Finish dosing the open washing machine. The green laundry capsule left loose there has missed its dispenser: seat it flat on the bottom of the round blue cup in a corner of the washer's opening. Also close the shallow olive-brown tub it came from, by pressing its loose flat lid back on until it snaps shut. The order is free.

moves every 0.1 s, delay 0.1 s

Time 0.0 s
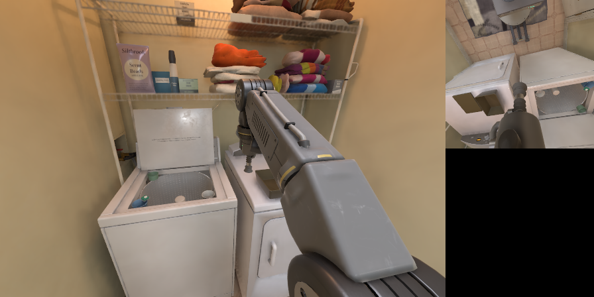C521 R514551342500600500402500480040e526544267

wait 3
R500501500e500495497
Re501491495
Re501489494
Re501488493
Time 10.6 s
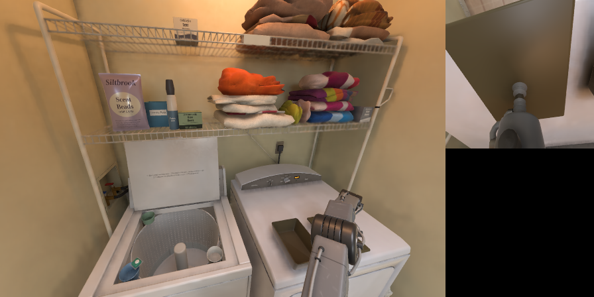C521 R634656386499600505402500480000e572591324

R462475491499500500500
R454488490
R452496490e465467489
R458499491e470475490
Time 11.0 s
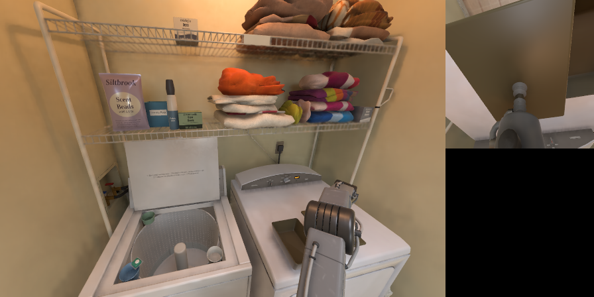C521 R619645382499600505402500480000e560574320

R465500493500499500500
R477500495
R486500497
R493500499
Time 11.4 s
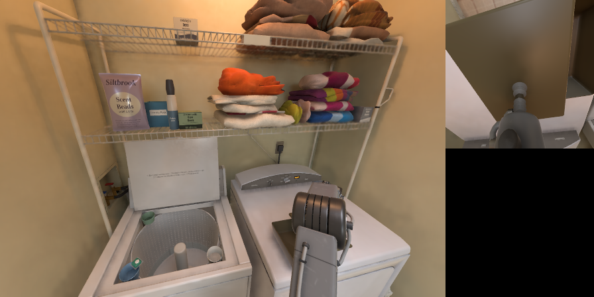C521 R603644379499600505402500479000e549565315

R497500500
hold
hold
hold
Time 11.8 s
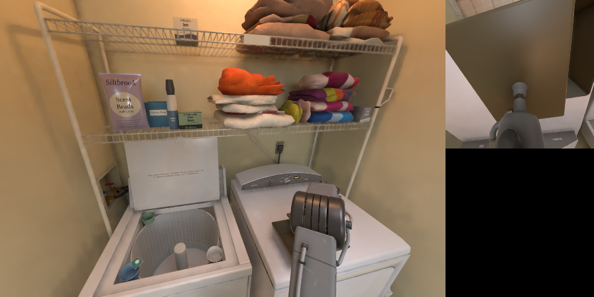C521 R602644379499600505402500479000e548565315

R492500498
R482500496
R469499494
R460500493
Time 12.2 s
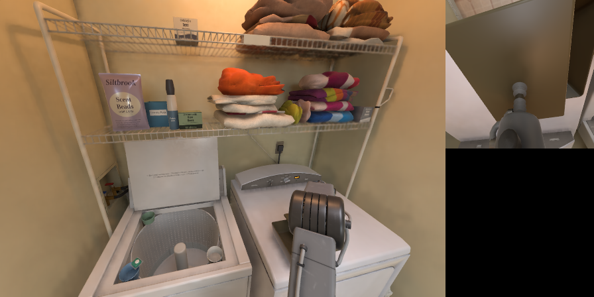C521 R596644378499600505402500479000e546563313

R462504493
R471509495
R485513498
R495514500
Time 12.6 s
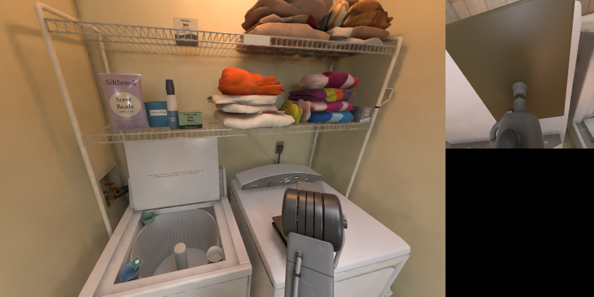C521 R581647375499600505402500479000e539558308

R499512501
R500509500
hold
hold
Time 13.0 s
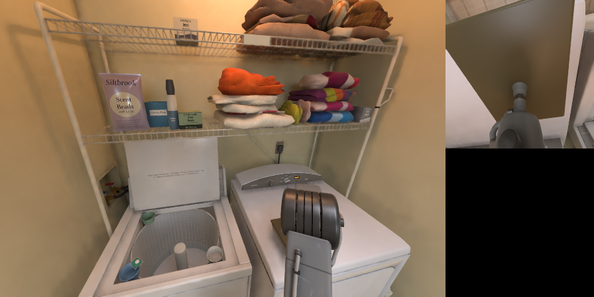C521 R581651375499600505402500479000e539559310

R500506500
R500509500
R500512501
R500514501
R500514501
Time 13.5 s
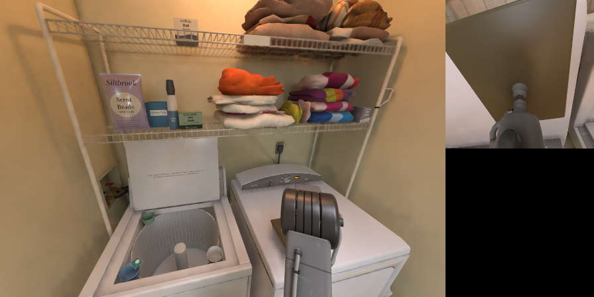C520 R581653376499600505402500479000e540559311

R500515501
hold
hold
hold
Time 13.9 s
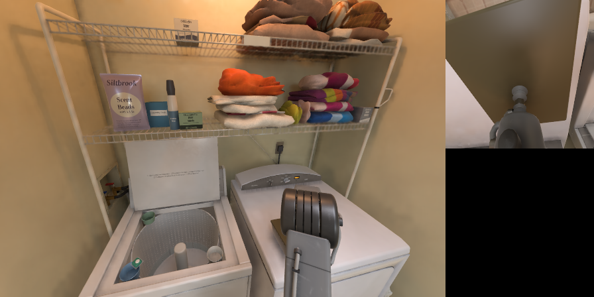C520 R581654376499600505402501479000e540559312

hold
R501506502
R501501502
R501495502
R501491501
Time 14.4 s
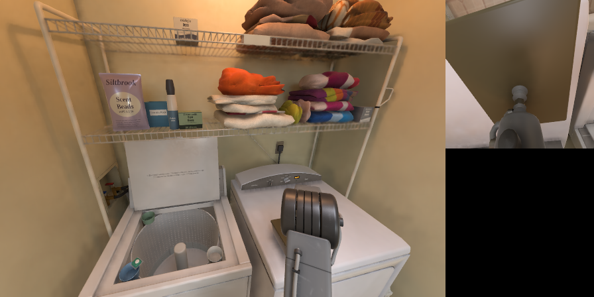C521 R581654375499600505402500479000e540559310

R500492500
hold
hold
hold
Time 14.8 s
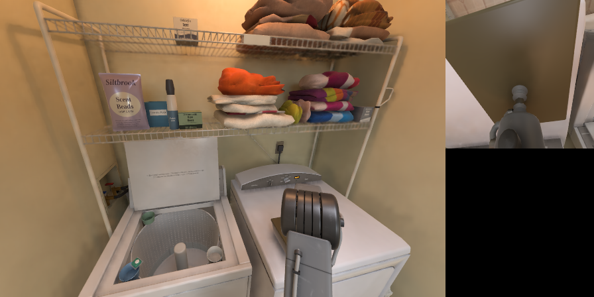C521 R581651375499600505402500479000e539559310

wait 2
R500502500
R500504500
R500505500
R500505500
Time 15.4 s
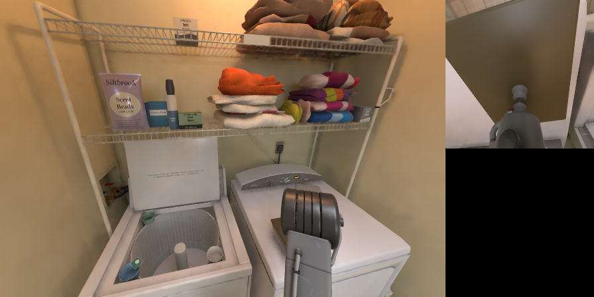C521 R581652376499600505402500479000e539559310

hold
hold
R500502500500500500530
hold
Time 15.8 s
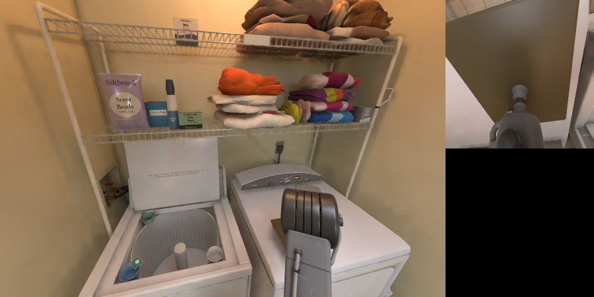C521 R581653376499600505402500479000e540559311

hold
hold
hold
hold
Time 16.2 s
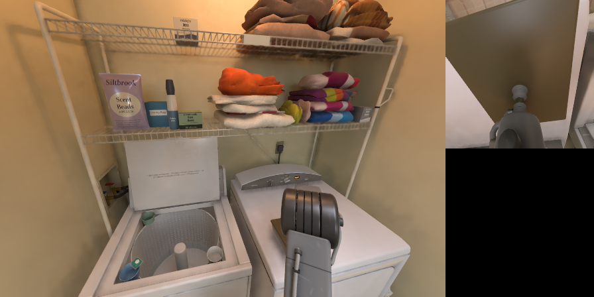C521 R581653376499600505402500479040e540559311

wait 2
R500496499
R500489499
R498476498
R493467498500499500500
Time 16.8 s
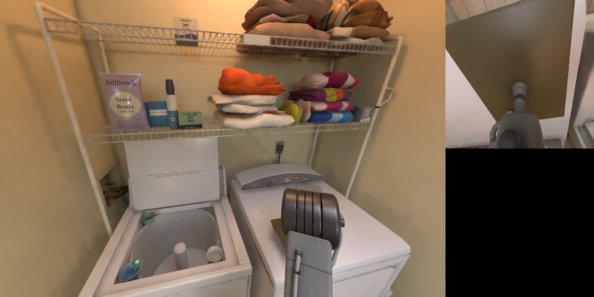C521 R581651375499600505402500479040e539558309

R477474498500497500500
R460488498499494500500
R451499497499493500500
R450504497499493500500
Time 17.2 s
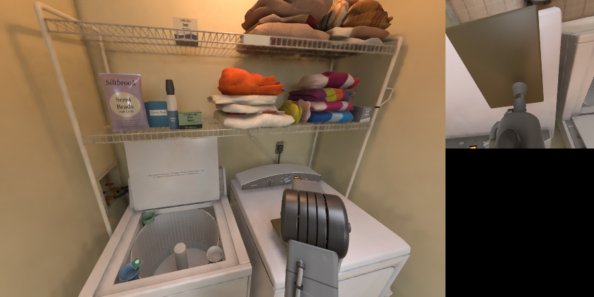C521 R571641374499600505403500474040e535554302

R449506497499493500500
R449506497500493500500
R449506497500493500500
R449506497499493500500
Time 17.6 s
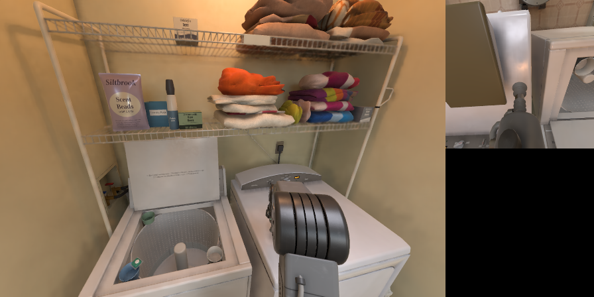C521 R548643373499600504407501464040e529551297

R449506497499493500500
R449506497500493500500
R449505497500492500500
R449506497500492500500
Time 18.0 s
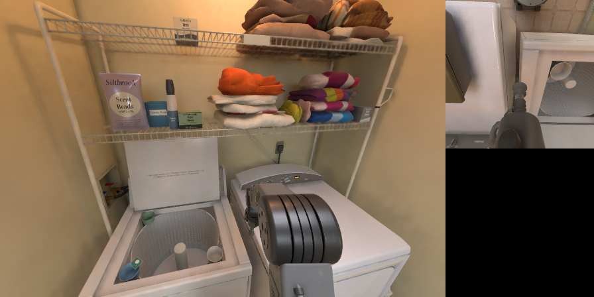C521 R525645372499600503411501454040e523550296

R450506497500493500500
R449506497499493500500
R449506498499493500500
R449506498500493500500
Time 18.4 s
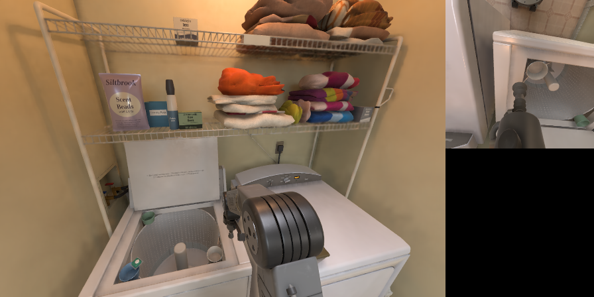C521 R499648370500600502418501443040e515552298

R450506497500493501500
R450506497500493501500e479508507
R449506497500493500500
R448506497500492500500
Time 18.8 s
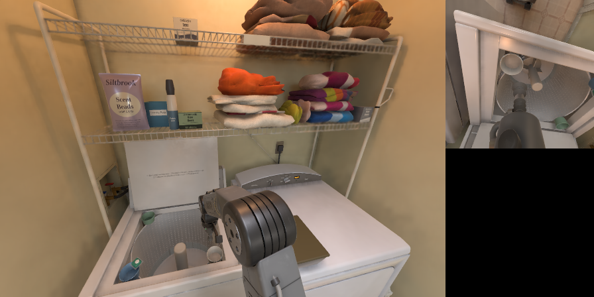C521 R479651369499600502424500435040e509555300

R450506497500492500500
R450506497500493500500
R449506497500493500500
R449506497500493500500
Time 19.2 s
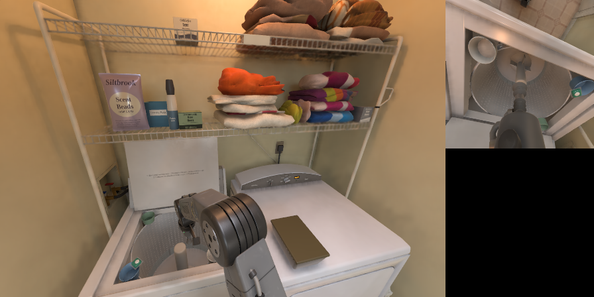C521 R456653368500600501432501427040e499560305

R449506497500493500500
R449506497500493500500
R449506498500493500500
R450506498500493500500
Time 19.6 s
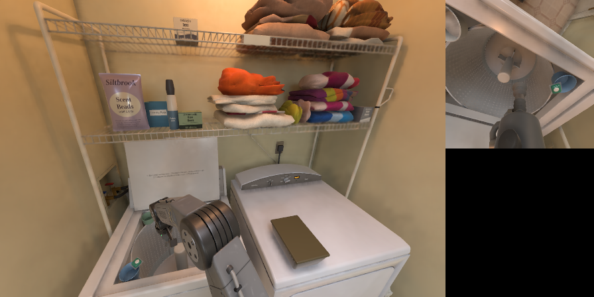C521 R433656367500600501441501420040e487569309

R450506497500493501500
R451506497500493501500
R456506497500494500500
R464505498500495500500
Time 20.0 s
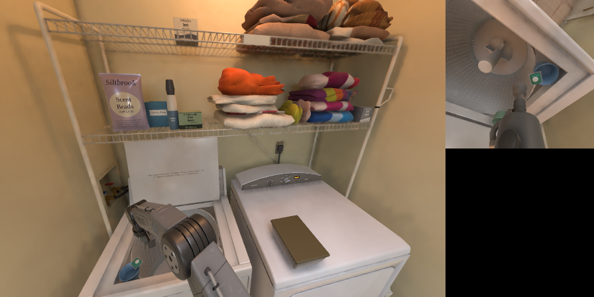C521 R409659366500600500451500413040e472587312

R476503499500496500500
R487502499
R493501500500499501500
R497500500
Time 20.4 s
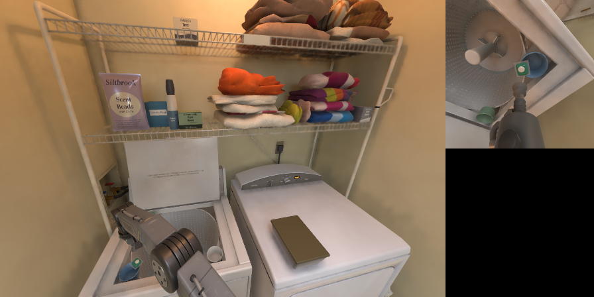C521 R399660365501600500455500411040e468595313

hold
hold
hold
R499507501500500500460
R498516501
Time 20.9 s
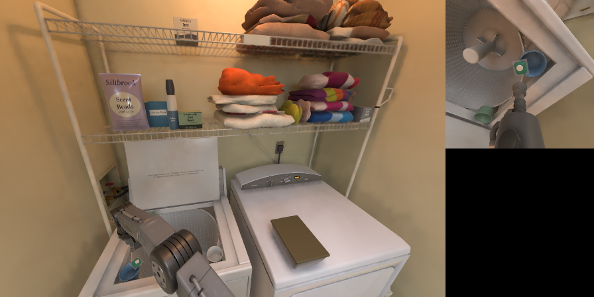C521 R398660365500600500455500411040e467596313

R498526501
R498533501
R498531500
R499523500
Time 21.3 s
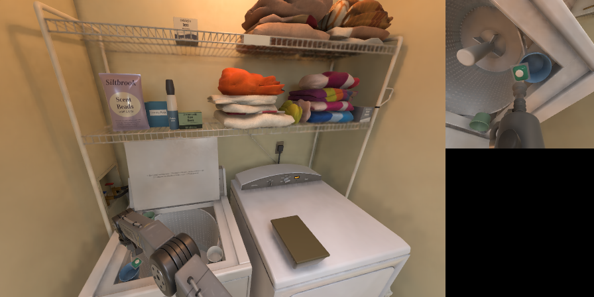C521 R398671365500600500455500411000e466601314

R500515500
R500509500
R500507500
R500505500
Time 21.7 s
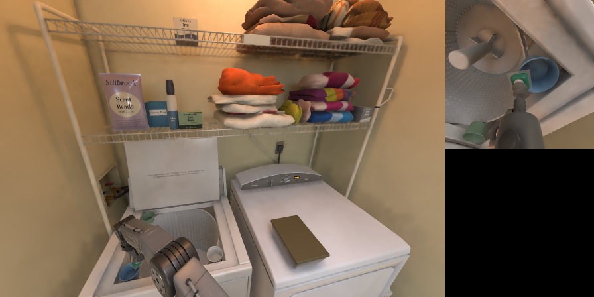C521 R397679365500600500455500411000e465605315

hold
R500502500
hold
hold
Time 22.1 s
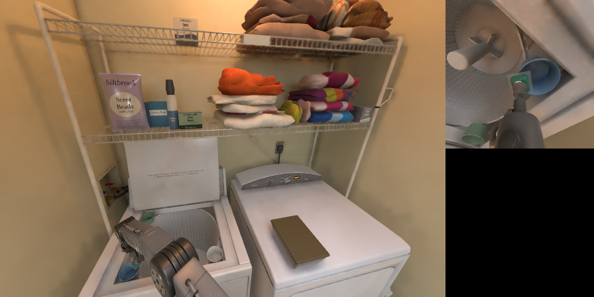C521 R397680365500600500455500411000e465605315

R500498500
R500494500
R499489499
R498487496
R493491490
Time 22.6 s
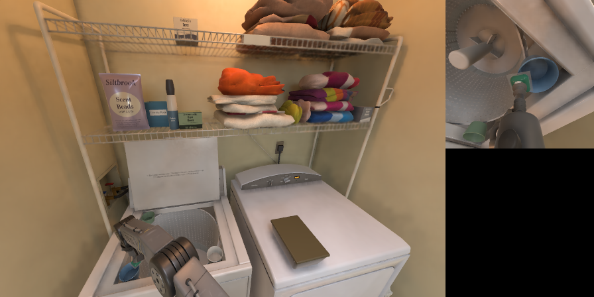C521 R397677365500600500455500411000e465603314

R490496485
R491499486
R494500491
R497500495
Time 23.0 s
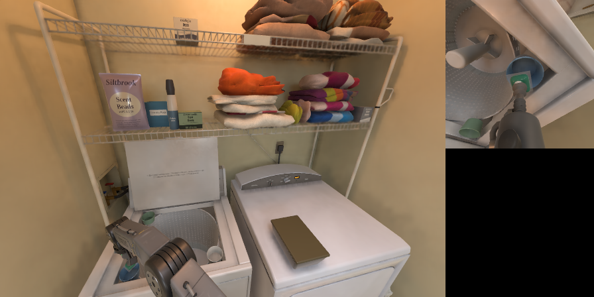C521 R394675360500600500455500411000e464602312

R498500497
hold
hold
hold
